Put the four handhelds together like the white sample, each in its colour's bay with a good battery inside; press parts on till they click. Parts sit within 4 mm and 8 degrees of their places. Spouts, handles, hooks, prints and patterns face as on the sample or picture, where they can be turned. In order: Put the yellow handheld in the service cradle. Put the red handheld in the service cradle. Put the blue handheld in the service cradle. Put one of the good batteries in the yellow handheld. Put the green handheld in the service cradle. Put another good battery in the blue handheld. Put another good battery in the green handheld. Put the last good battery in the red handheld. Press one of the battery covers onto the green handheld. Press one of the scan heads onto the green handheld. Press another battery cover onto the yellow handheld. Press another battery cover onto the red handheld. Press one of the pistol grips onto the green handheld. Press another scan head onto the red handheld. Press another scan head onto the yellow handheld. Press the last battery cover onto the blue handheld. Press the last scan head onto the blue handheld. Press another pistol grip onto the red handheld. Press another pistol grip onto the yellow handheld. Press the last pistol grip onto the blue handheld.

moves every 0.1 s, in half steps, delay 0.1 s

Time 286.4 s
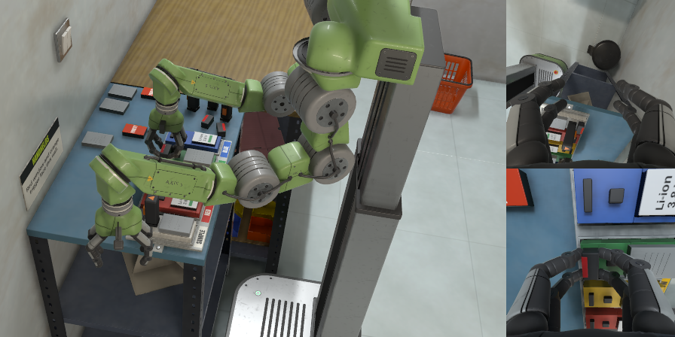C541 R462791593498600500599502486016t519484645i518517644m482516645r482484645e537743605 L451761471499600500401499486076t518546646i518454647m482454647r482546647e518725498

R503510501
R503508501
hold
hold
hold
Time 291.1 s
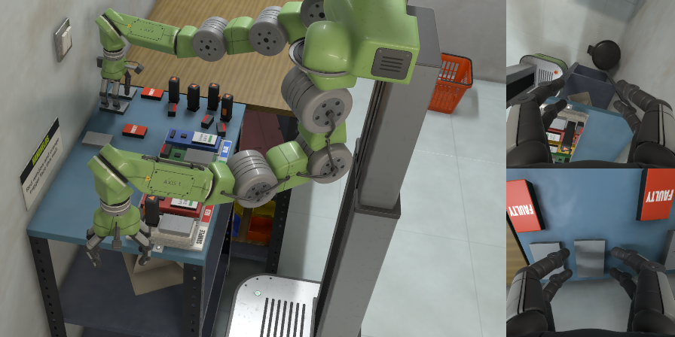C541 R417791652500600500479500402060t519462647i518538647m482538647r482462646e491719629 L451761471500600500401500486076t518546646i518454647m482454647r482546647e518725498

hold
hold
R504504500
R504512500
R504524500
R503532501
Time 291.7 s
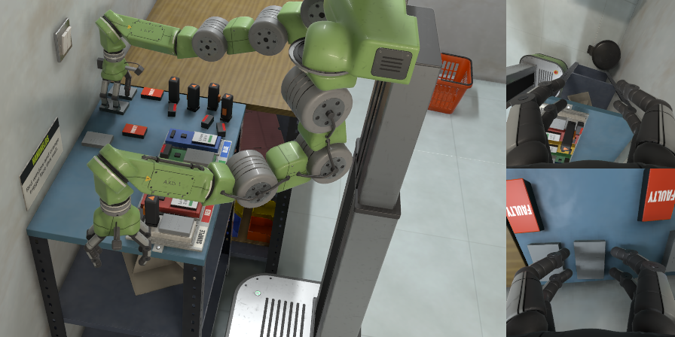C541 R417794652500600500479500402060t519462647i518538647m482538647r482462646e491719630 L451761471500600500401500486076t518546646i518454647m482454647r482546647e518725498

R504530500
R504518499
hold
hold
R504498500
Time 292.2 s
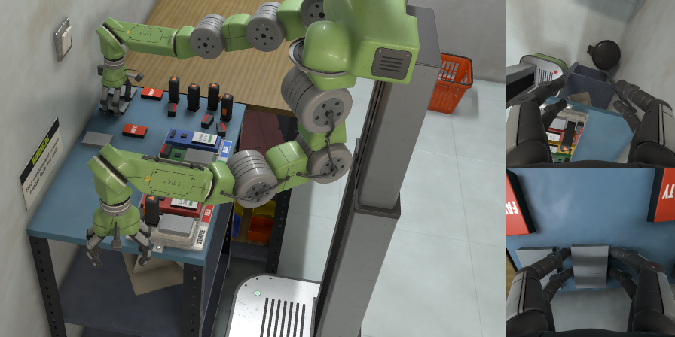C541 R417798652500600500479500402060t519462647i518538647m482538647r482462646e490718630 L450761471500600500401500486076t518546646i518454647m482454647r482546647e518725498

hold
hold
R504500499t500503500i500497500m500497500r500503500
Rt500508500i500492500m500491500r500508500
R504500499t500502500i500497500m500497500r500503500
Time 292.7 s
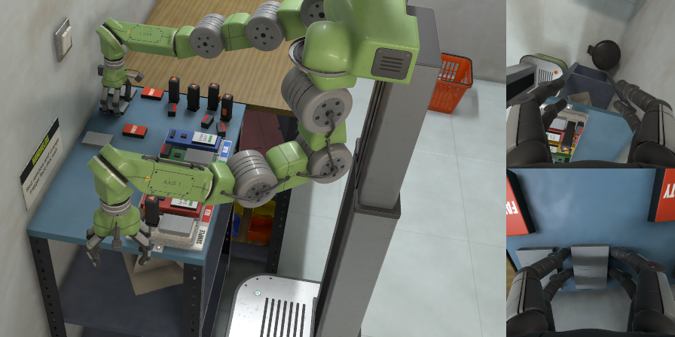C541 R417799652500600500479500402054t519465647i518536647m482536647r482464646e490717630 L450761471500600500401500486076t518546646i518454647m482454647r482546647e518725498

R504500500t500509498i500487497m500486497r500513498
Rt500516496i500476494m500476494r500523495
Rt500522494i500469491m500469491r500531491
Ri500471491m500471491
hold
R506492498
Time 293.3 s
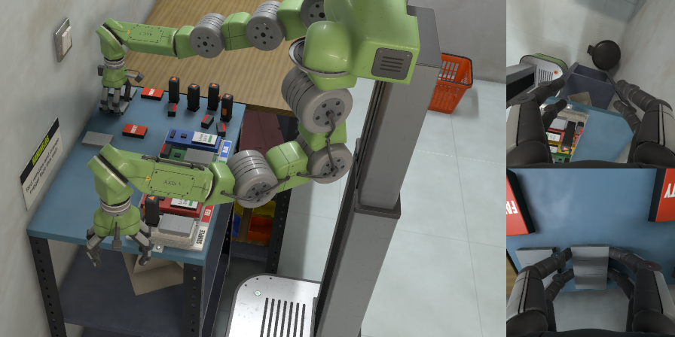C541 R417799652500600500479500402048t519468646i518532646m482532646r482468646e490717630 L451761471500600500401500486076t518546646i518454647m482454647r482546647e518725498

R507484497
R511464489
R521446477
R544440450
R564444424499498498500
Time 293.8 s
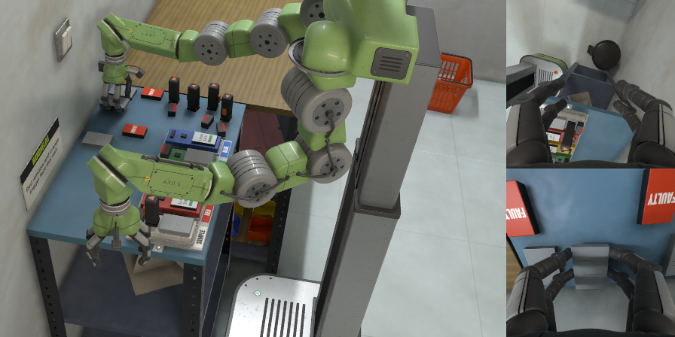C541 R420791649499600500479500402048t519468646i518532646m482532646r482468646e497727626 L450761471500600500401500486076t518546646i518454647m482454647r482546647e518725498

R578460406
R585474395499498498500
R587486389499496498500
R588490391
R588494391
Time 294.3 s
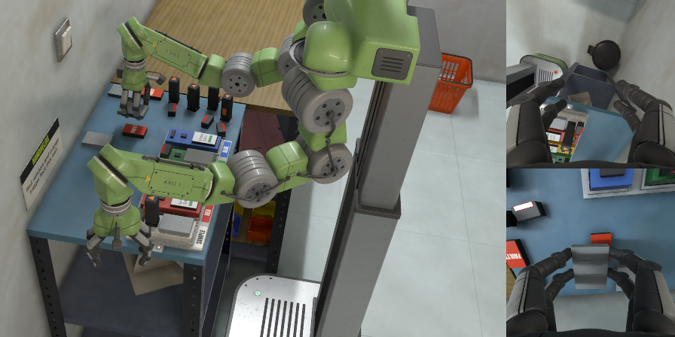C541 R440783623499600500482500402048t519468646i518532646m482532646r482468646e517741613 L451761471500600500401500486076t518546646i518454647m482454647r482546647e518725498

R588498391499498496500
R588498391
R590498391499498498500
R588498391499498498500
R588500391499496498500
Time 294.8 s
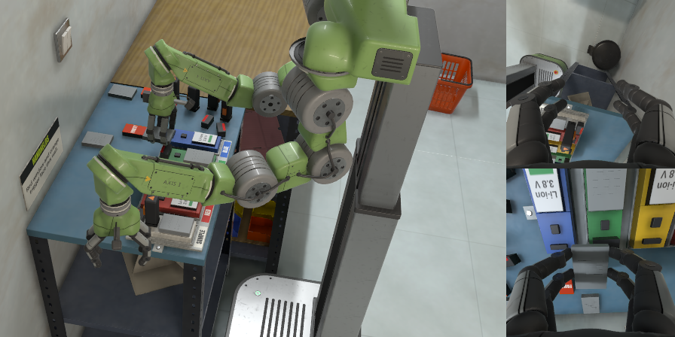C541 R463782595499600500483500401048t519468646i518532646m482532646r482468646e537746604 L451761471500600500401500486076t518546646i518454647m482454647r482546647e518725498

R585502395
R581506401
R568512418
R553516440499498498500
R531516464
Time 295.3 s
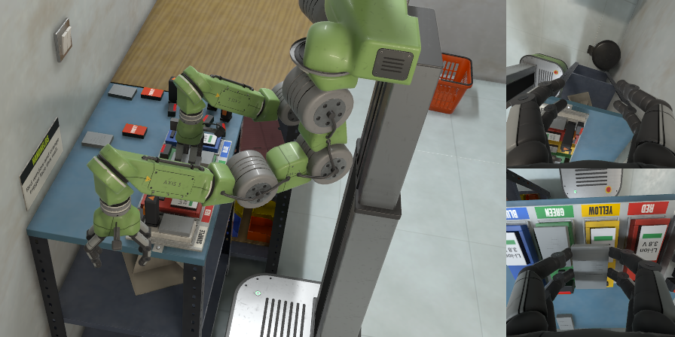C541 R483783570499600501485501401048t519468646i518532646m482532646r482468646e548749602 L451761471500600500401500486076t518546646i518454647m482454647r482546647e518725498

R513512484
R505506496497500499500
hold
hold
hold
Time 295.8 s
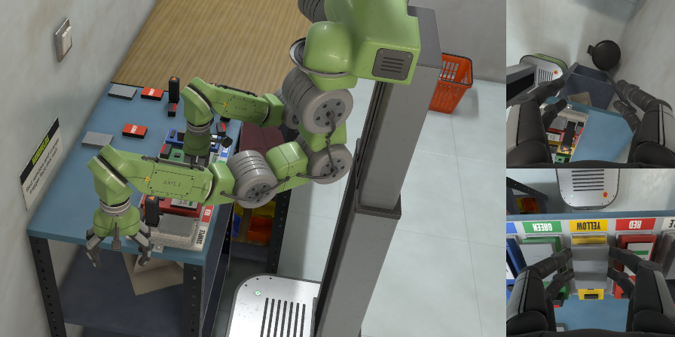C541 R485785567500600500485500401048t519468646i518532646m482532646r482468646e548751601 L450761471500600500401500486076t518546646i518454647m482454647r482546647e518725498

hold
R501500504
R500500504
hold
hold
L503498501
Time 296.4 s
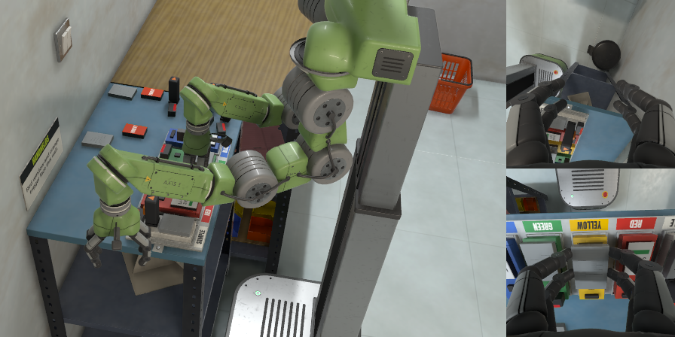C541 R485785567500600500485500401048t519468646i518532646m482532646r482468646e548751601 L450761471500600500401500486076t518546646i518454647m482454647r482546647e518725498

hold
R503502503
R503508503500498500500
R503514501
R502516499
R503514501e503502501
R503510501e504498500
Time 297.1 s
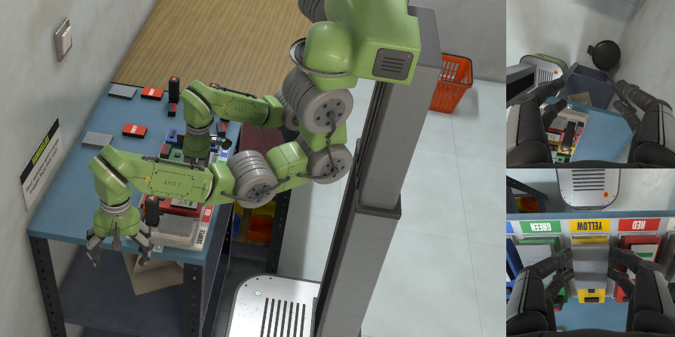C541 R485789567500600500486500401048t519468646i518532646m482532646r482468646e549752602 L450761471500600500401500486076t518546646i518454647m482454647r482546647e518725498

R503512503e505500502
R503514503e505502502
R503516503e505504502
R503518503e505506502
R505524502
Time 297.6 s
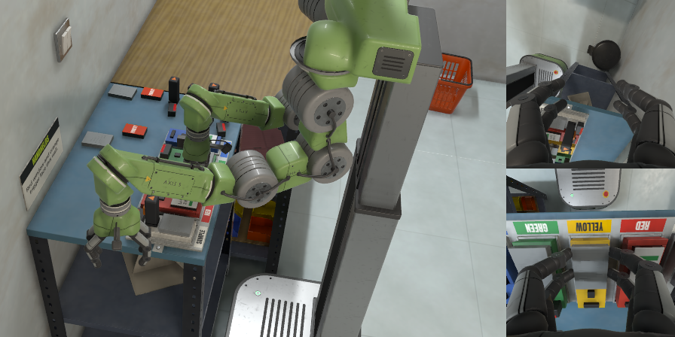C541 R485791567499600500486500401048t519468646i518532646m482532646r482468646e550752602 L451761471500600500401500486076t518546646i518454647m482454647r482546647e518725498

R506530504
R506532504
R506532504
R506524504
R503512503
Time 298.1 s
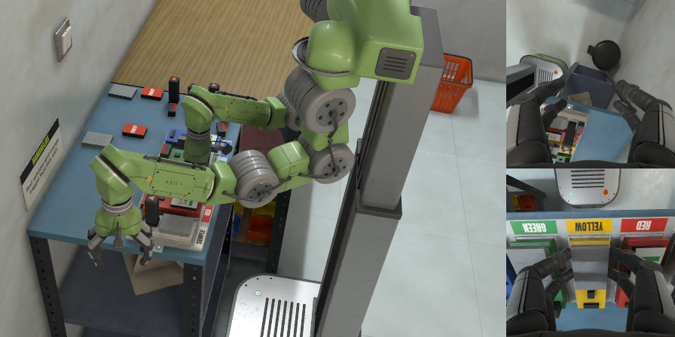C541 R485792567498600500486500401047t519468646i518531645m482531646r482467646e550753602 L451761471499600500401500486076t518546646i518454647m482454647r482546647e518725498

R503506501
R503506503
R503506503
hold
hold
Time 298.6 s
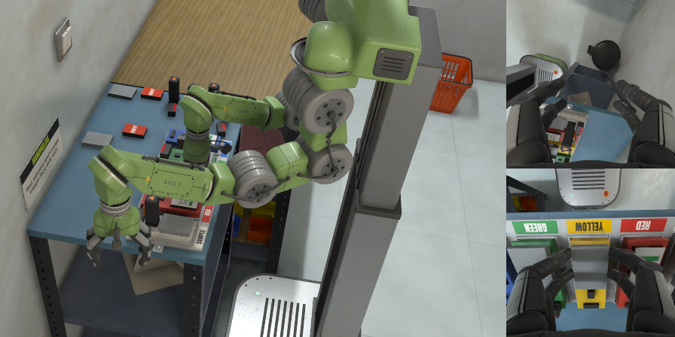C541 R485791567500600500486500401048t519468646i518532645m482531646r482467646e549752602 L451761471500600500401500486076t518546646i518454647m482454647r482546647e518725498

R503498501
R503492501
R503492501
hold
hold
